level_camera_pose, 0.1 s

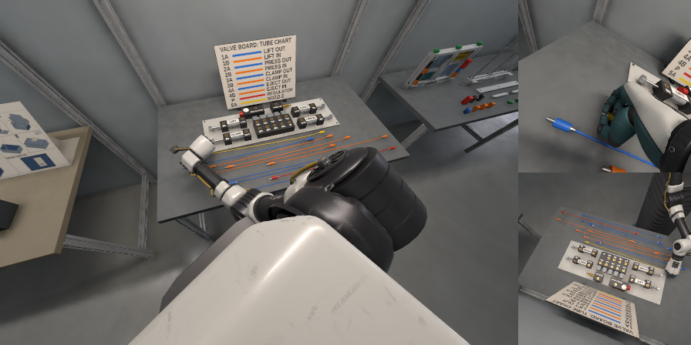R -286 698 487, -20 98 -5, -25 0 97, 0, tips 17 35 106, 19 52 108, 6 44 66, -10 42 59, -21 41 54. Base. Head -45 60. Camera 695, 0 87 50, 100 0 0
R429674372480598495475500597000t500500500i500500500m500500500r500500500l500500500 B500500500 E500500

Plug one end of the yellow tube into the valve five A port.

R428675372480598495475500597000t500502499i500498499
